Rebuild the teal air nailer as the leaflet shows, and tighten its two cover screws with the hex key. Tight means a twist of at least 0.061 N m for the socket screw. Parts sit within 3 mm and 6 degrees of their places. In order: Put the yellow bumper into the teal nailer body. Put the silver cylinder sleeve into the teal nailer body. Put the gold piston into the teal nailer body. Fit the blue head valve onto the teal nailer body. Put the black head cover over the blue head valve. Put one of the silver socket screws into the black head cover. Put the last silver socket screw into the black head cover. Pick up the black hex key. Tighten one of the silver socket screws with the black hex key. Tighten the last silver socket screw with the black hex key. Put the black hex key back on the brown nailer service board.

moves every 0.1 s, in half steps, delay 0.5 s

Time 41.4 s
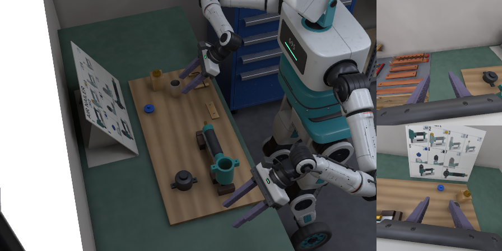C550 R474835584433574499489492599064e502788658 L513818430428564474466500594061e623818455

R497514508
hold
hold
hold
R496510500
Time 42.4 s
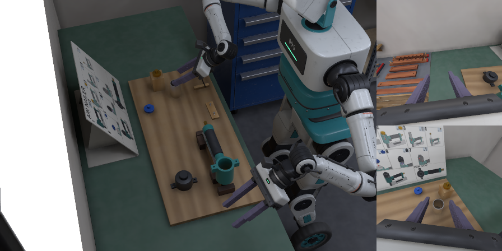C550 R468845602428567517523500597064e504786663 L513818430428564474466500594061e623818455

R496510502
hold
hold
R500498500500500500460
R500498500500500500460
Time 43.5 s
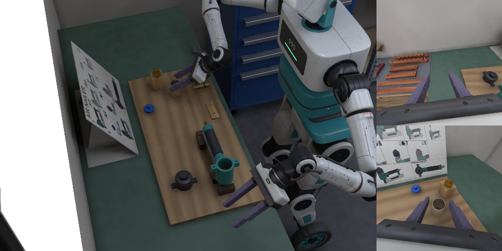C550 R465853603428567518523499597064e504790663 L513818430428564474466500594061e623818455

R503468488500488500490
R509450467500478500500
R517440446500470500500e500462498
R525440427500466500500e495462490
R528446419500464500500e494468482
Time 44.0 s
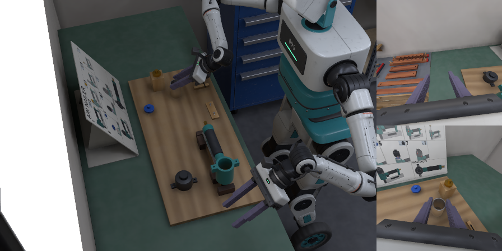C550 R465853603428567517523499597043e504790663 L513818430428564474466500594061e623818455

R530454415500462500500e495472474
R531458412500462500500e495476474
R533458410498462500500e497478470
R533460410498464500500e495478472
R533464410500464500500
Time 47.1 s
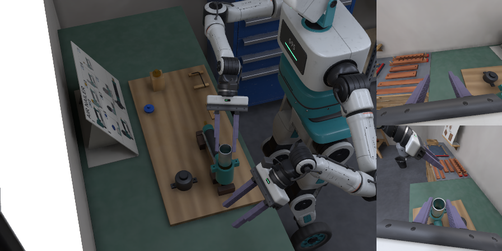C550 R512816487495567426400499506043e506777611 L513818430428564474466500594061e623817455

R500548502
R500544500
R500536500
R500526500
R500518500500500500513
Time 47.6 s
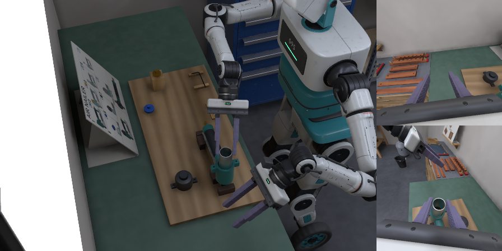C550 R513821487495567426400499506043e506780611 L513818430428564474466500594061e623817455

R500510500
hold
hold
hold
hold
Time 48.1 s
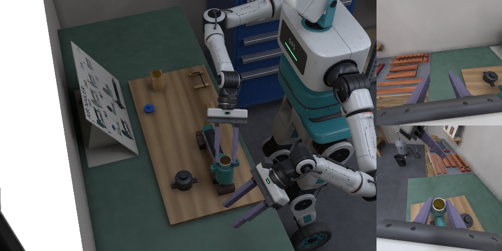C550 R513832487495567426400499506043e506786611 L513818430428564474466500594061e623817455

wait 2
R499484508500504500500
R496464520500508500500
R490444541500514500500e489456533
R482436560500518500478
R472440577500520500500
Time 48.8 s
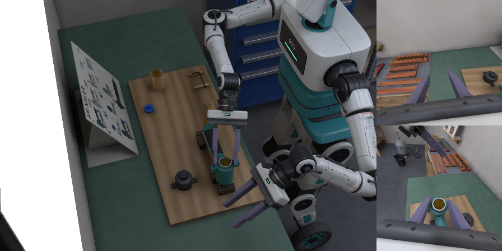C550 R513833487495567426400499506056e506786611 L513818430428564474466500594061e623817455

R465452590502520498500
R459466597502522498500
R458476599502522500500e494478585
R456488601502522500500e499486587
R452494603500522500500e503494592
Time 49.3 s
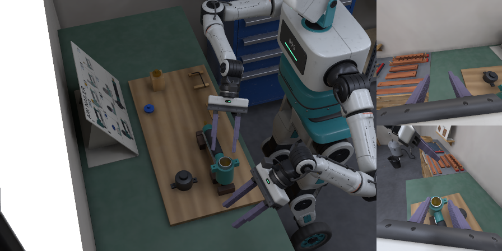C550 R510822495488567426401499516056e504779619 L513818430428564474466500594061e623818455

R450500601500522500500
R450506601502522500500
R450512601502522498500
R450516601502522498500e523512586
R448518600502522500500e528508580
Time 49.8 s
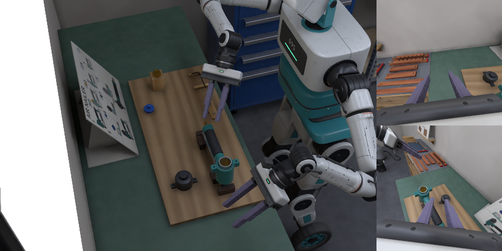C550 R500813521473567431406499535034e501773641 L513818430428564474466500594061e623818455

R449518598502522500500e532510579
R449522598500522500500e535518573
R450526600500522500500e539520570
R447528598502522500500e541518566
R447528596502522500500e542516558
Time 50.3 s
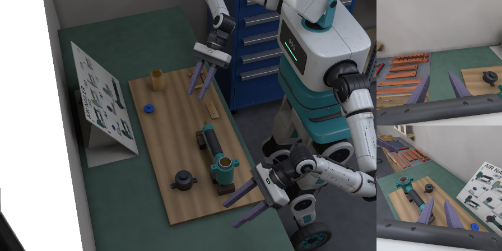C550 R486815549460567437416500554034e505775666 L513818430428564474466500594061e623818455

R449530596500522500500e546518556
R449532596500522500500e545516550
R449536594502522500500
R447536592502522500500
R448542588500522500500
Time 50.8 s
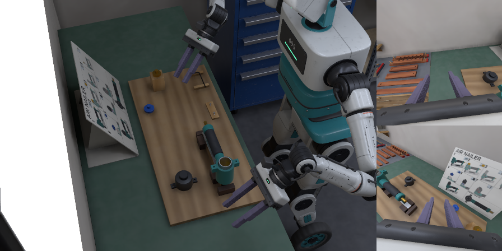C550 R472821576448567447428500570034e516780686 L513818430428564474466500594061e623818455

R452542581500520500500
R464538558500516500500
R475530533500512500500
R487516513
hold
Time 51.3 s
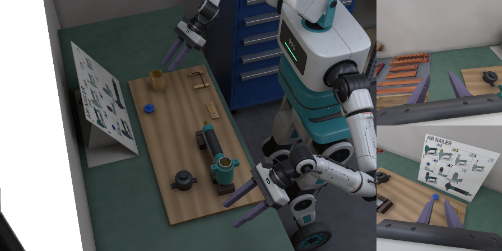C550 R458830602439567459444500583034e527784699 L513818430428564474466500594061e623818455

hold
hold
hold
hold
hold
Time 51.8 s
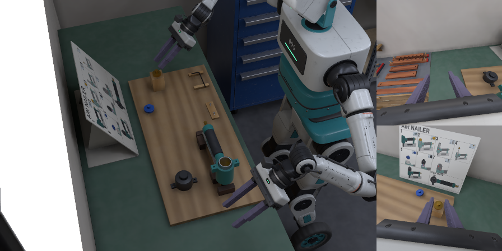C550 R449839615434567466455500589034e531787703 L513818430428564474466500594061e623818455

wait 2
R496510496
R489522495
R487532493
R485532495
R489526495e489502491
R494518497e491496493
R496508498e496498496
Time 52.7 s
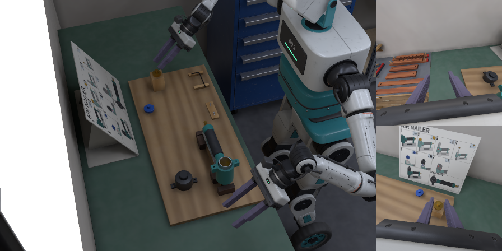C550 R449840615434567467455500589034e531787702 L513818430428564474466500594061e623818455

hold
hold
R500500500500500500466
hold
hold
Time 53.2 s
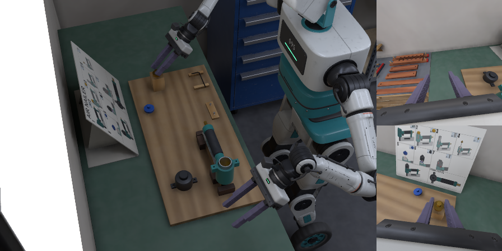C550 R446847613434567467455500589034e528788700 L513818430428564474466500594061e623818455

hold
hold
hold
R500496500
R500480500
R500460500
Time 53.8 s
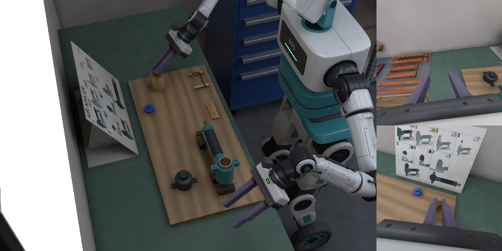C550 R446847613434567467455500589013e528788700 L513818430428564474466500594061e623818455

R500434500
R500414498
R507424489500496500500
R514442475500492500500
R527454445500486500500
R540462418500480500500
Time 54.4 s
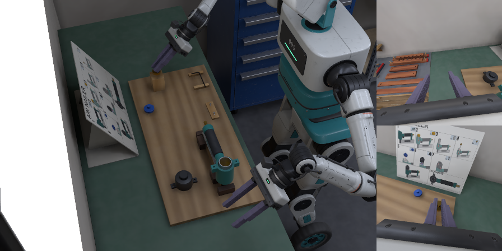C550 R446843613434567467455500589013e528787700 L513818430428564474466500594061e623818455

R549470403500478502500e464480465
R550472399500476502500
R552476398500476500500
R552480398500476498500
R552478396498476500500
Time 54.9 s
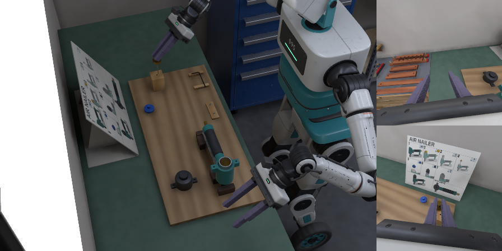C550 R449824607436567463450500586013e527783699 L513818430428564474466500594061e623818455

R552480398498476500500e464480441
R554482398500476500500
R554482398500474500500
R554482398498474500500
R554484398498476500500e474484422
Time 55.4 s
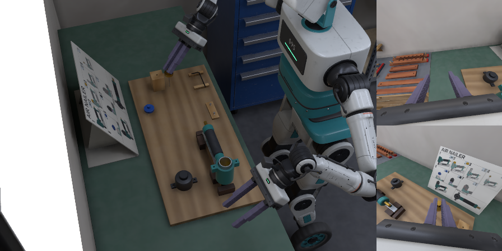C550 R463817580445567450432499574013e516779687 L513818430428564473466500594061e623818455

R554484398500476500500
R554486398500476500500
R554488398498476500500
R554488400498476500500
R554488400498476500500e497490414
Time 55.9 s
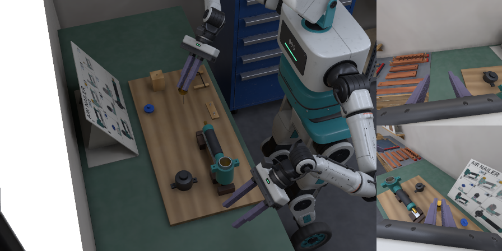C550 R477812552458567439417500556013e506775668 L513818430428564473466500594061e623818455

R554490400498476500500
R554492400498476500500
R554494400498476500500
R553498402498478500500
R549506411498480500500
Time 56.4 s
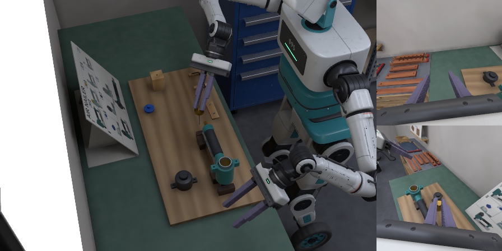C550 R492809524473567431407500536013e502772645 L513818430428564473466500594061e623818455

R534520436498484500500
R519536466500490500500
R507556487
R500570498
R500562500
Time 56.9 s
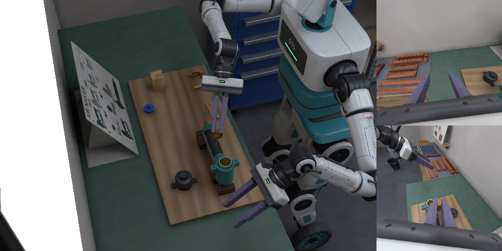C550 R507807496490567427401500514013e504772620 L513818430428564473466500594061e623817455

R498544500
R500522502
R500506502
hold
hold
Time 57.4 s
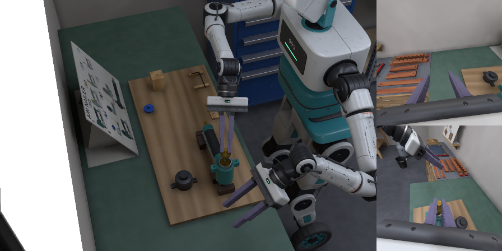C550 R513819487496567426400500506013e506779611 L513818430428564474466500594061e623817455

hold
R500500500
R500504500
R500510500
R500516500
R502516500
R500514500
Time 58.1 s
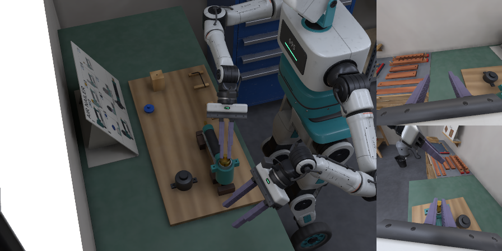C550 R512825487496567426400500506013e506782611 L513818430428564474466500594061e623818455

R500514500
R500510500500500500513
R500504500
R500502500
hold
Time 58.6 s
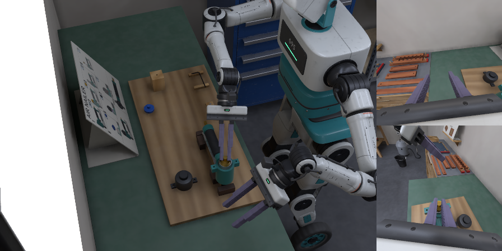C550 R513828487496567426400500506013e506784611 L513818430428564474466500594061e623818455

R500500500
hold
hold
hold
R493492513500504500500
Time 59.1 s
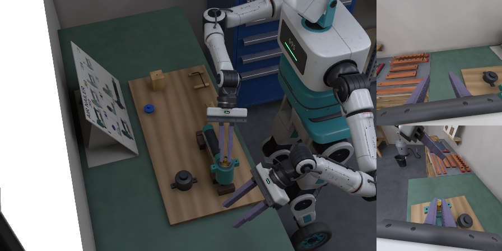C550 R513830487496567426400500506013e506785611 L513818430428564474466500594061e623818455

R485486530498508500500e489480531
R467486554498512502500e483480552
R453494575500518502508
R444500586500520500500
R442506588500520500500
R441510588500522500500
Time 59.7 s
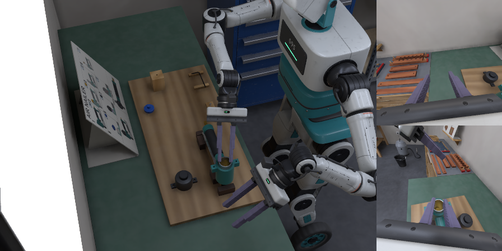C550 R512829488495567426400500507026e505784612 L513818430428564474466500594061e623818455

R441512588500522500500
R440514586498522500500e500508578
R438516587498522500500e504508578
R438518587500522500500e507510574
R438520587500522500500e511508571
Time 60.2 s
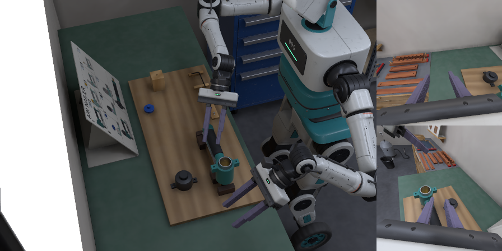C550 R500828508482566427403499523034e501782631 L513818430428564474466500594061e623818455

R438522587500520500500
R438520587500520502500
R440524584500522502500
R438524585500522500500
R436526585500522500500e523508554
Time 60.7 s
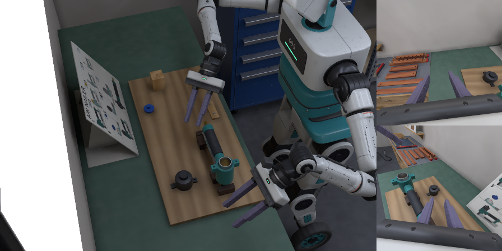C550 R483832532467565431410499543034e501785653 L513818430428564474466500594061e623818455

R436530583498522502500e523506546
R436534581498522502500
R436538579500522500500
R437542571500522500500
R441546558500520500500
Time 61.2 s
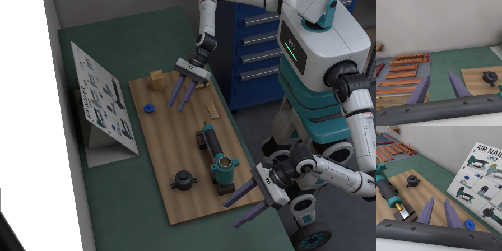C550 R466838555454564439420499560034e507789671 L513818430428564474466500594061e623818455

R457542536500516500500
R474534517500510502500
R488518503
R496506500500502500500
hold
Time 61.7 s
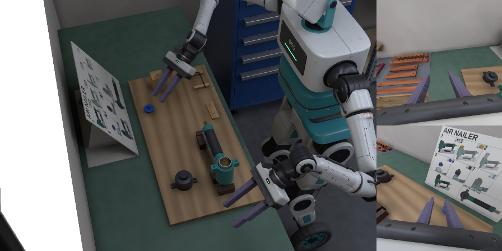C550 R449848577442563449434500575034e512793681 L513818430428564474466500594061e623818455

hold
R498510496
R493522493
R489530493e495508486
R487530493
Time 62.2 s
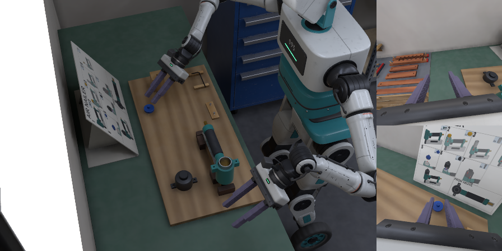C550 R442855582437563454440499580034e513797681 L513818430428564474466500594061e623818455

R491524493
R493518495
R496508496498500500500
hold
hold
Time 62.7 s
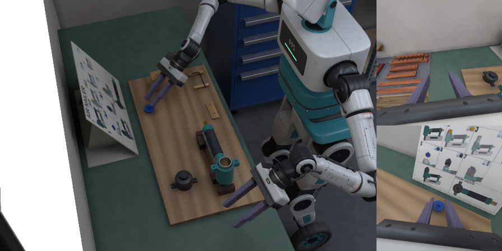C550 R441859581437563454440500580034e512799679 L513818430428564474466500594061e623818455

R500500500500500500466
R500500500
hold
hold
hold
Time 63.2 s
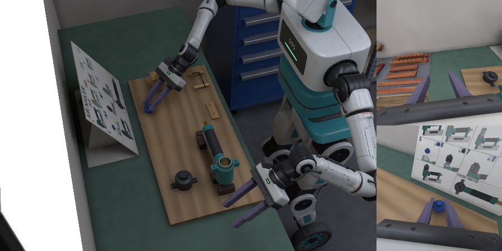C550 R439863580438563453440500580034e511801677 L513818430428564474466500594061e623818455

hold
R500498500
R505484493500498500500
R512468483500494500500
R530454461500488500500
R546446439500482500500e486470485
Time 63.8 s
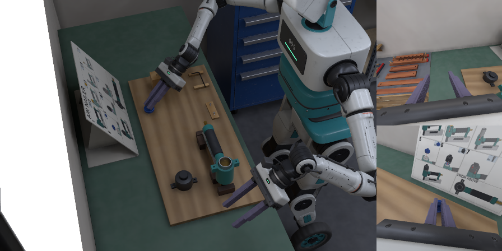C550 R439863580438563453440500580012e511801677 L513818430428564474466500594061e623818455

R557446426500478500500e481466474
R562448419500476500500
R564450417500476500500
R564452417500478500500
R566454415500478500500
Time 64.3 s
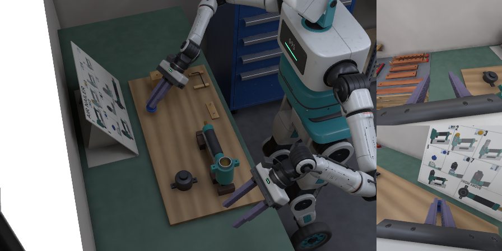C550 R444855574441563449435500576012e511798677 L513818430428564474466500594061e623818455

R566456415500478500500e481472448
R566458415500476500500
R568458417500476500500
R568460417500478500500
R566462415500478500500e489476435 Le500498500
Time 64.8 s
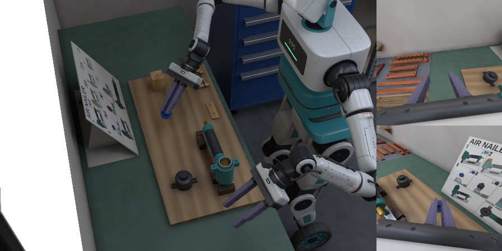C550 R461842552452563438421500561012e506792668 L513818430428564473466500594061e623818455

R568464413498478498500e493474434
R568464415498478500500e497476432
R570468415498478500500e501480430
R570470415500478500500e505486425
R570474413500478500500e510488419
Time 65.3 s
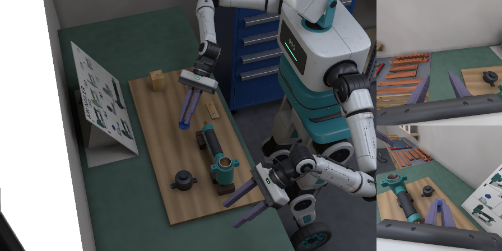C550 R479830528467563430410499543012e501785653 L513818430428564473466500594061e623818455

R570480415500478500500
R563490423498480500500
R552500437498482500500
R536514458498486500500
R520522476498492500500
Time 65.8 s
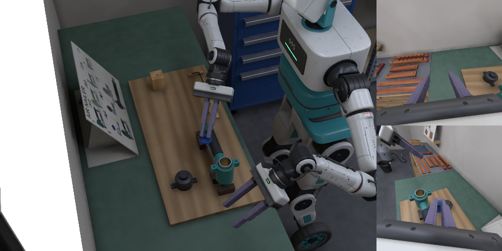C550 R498822505482563424403500523012e501779633 L513818430428564473466500594061e624817455

R509516491
R502506498
hold
hold
hold
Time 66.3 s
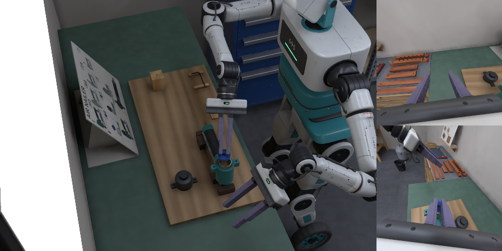C550 R512822488495563422400500507012e505780615 L513818430428564473466500594061e623817455

hold
R500500502
R498500502
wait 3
R502506500
R502512500
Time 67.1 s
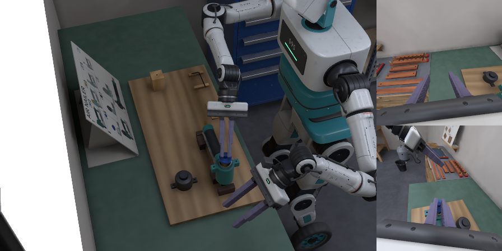C550 R513823487495562422400500506012e505781614 L513818430428564474466500594061e623817455

R502514500
R500512500
R500512500
R500510500502500500513
hold
hold
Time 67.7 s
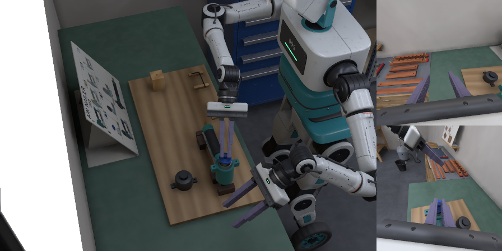C550 R513825487495562422400500506012e505782614 L513818430428564474466500594061e623817455

R500500500
hold
hold
R499488506498498500500
R493474515498496500500
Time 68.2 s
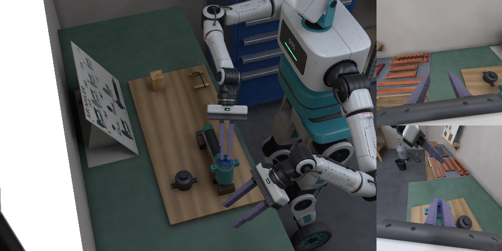C550 R513827487495563423400500506015e505783614 L513818430428564474466500594061e623817455

R478468524498496500500
R461474532500494500527
R437492532500492500500
R421514530498492498500
R418536524498492498500
R419548516496490500500
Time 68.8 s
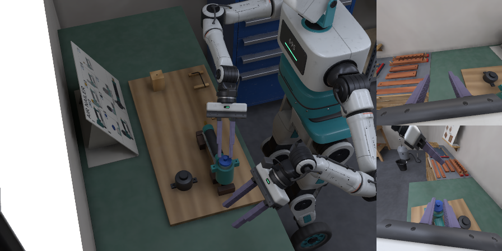C550 R512824489496562422400500505025e504782616 L513818430428564474466500594061e623817455

R425560510496490500500
R432568503498492500500
R445572493498492502500
R458570486498492502500
R475558486
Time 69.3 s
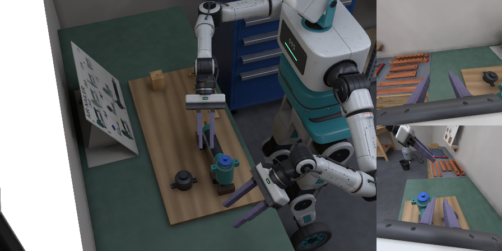C550 R495825497502561421400501498025e502788625 L513818430428564474466500594061e624817455

R489538487498498502500
R497518492
hold
hold
R501510494
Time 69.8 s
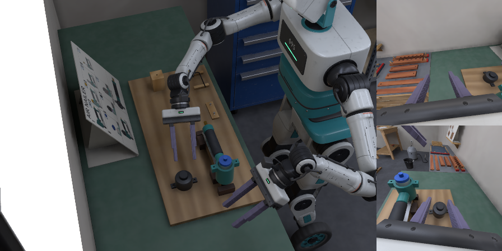C550 R478843497509559420401501489052e506803618 L513818430428564473466500594061e623817455

R501522488
R503530486
R501530486
R501524488
R499518490
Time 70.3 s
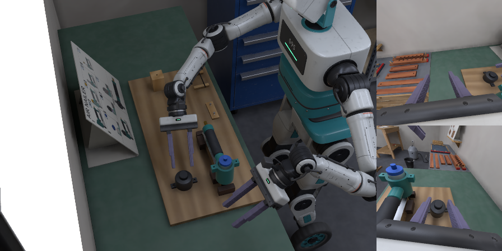C550 R477848495509559420401500488052e507805615 L513818430428564474466500594061e623817455

hold
hold
R500500500
R500500500500500500460
R500500500500500500460
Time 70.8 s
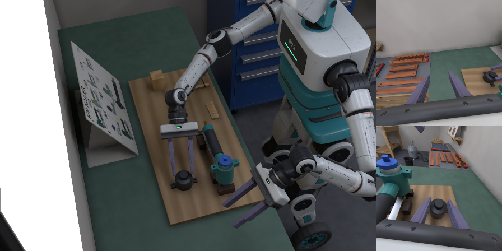C550 R478855491510559420401500488052e511808609 L513818430428564474466500594061e623817455

R500500500500500500460
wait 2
R500500500500500500468
R500498500
R500484500
R500464500
